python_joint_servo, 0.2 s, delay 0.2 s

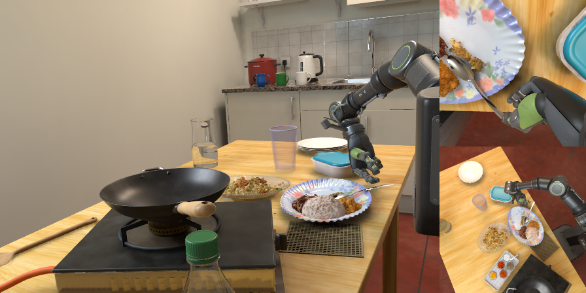R joints 149 58 -21 67 144 94 -170, 266 -455 51, -71 63 -33, 16 -31 -94, 21, tips 16 31 113, 25 66 113, 7 70 114, -12 46 63, -26 44 58. Torso joints 646. Camera 66 719 401, 49 -84 -21, -87 -49 -8
arm.servo_j([2.599, 1.014, -0.370, 1.162, 2.515, 1.643, -2.966])
arm.gripper.move(0.021)
arm.move_thumb(0.016, 0.031, 0.113)
arm.move_index(0.025, 0.066, 0.113)
arm.move_middle(0.007, 0.070, 0.114)
arm.move_ring(-0.012, 0.046, 0.063)
arm.move_little(-0.026, 0.044, 0.058)
torso.move(0.646)

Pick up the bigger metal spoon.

arm.servo_j([2.798, 1.017, -0.524, 1.354, 2.473, 1.563, -2.886])
arm.move_thumb(0.016, 0.030, 0.114)
arm.move_index(0.026, 0.070, 0.113)
arm.move_little(-0.026, 0.044, 0.057)
